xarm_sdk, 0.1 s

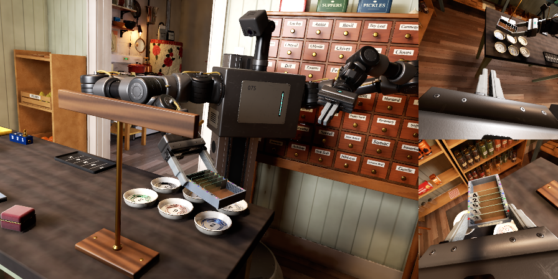R 551 -375 105, 71 35 -62, 42 -91 -2, 86. L 454 38 239, 36 -66 -65, -80 -58 14, 6. Camera 1209 -581 378, -92 31 -25, 30 95 10
right.set_servo_cartesian([551.1, -374.9, 104.9, -177.8, -51.8, 23.3])
right.set_gripper_position(663)
left.set_servo_cartesian([453.8, 38.5, 238.8, 167.9, -48.1, -45.2])
left.set_gripper_position(45)

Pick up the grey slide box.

right.set_servo_cartesian([560.3, -316.1, 120.0, -177.9, -52.8, 31.6])
right.set_gripper_position(588)
left.set_servo_cartesian([482.6, 0.3, 239.6, 171.9, -40.1, -42.4])
left.set_gripper_position(61)
